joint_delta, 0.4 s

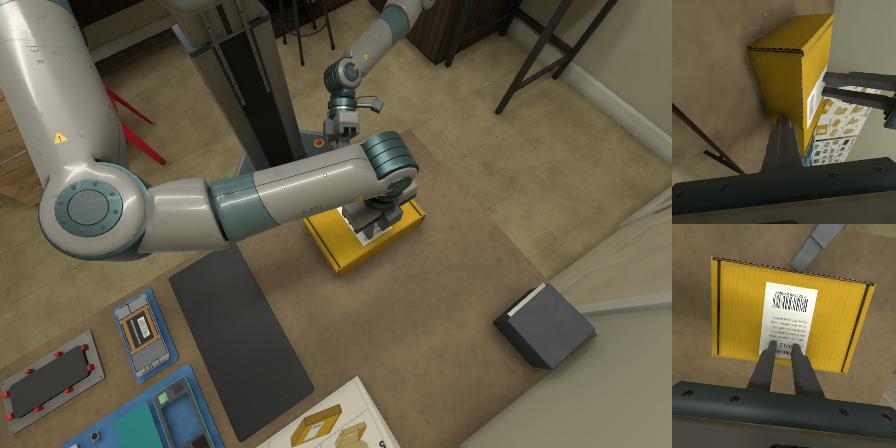R joints 72 13 -96 90 72 -81 80, 572 11 83, 0 0 -100, 1 100 0, 25. L joints 5 35 -65 124 -29 -45 -19, 435 19 45, 74 -51 -44, 51 -1 86, 0. Torso joints 804. Base. Camera 737 -153 718, -33 15 -93, 55 84 -6

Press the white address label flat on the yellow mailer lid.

R485513492583476486570501 L503500499498503501499501 B500500500
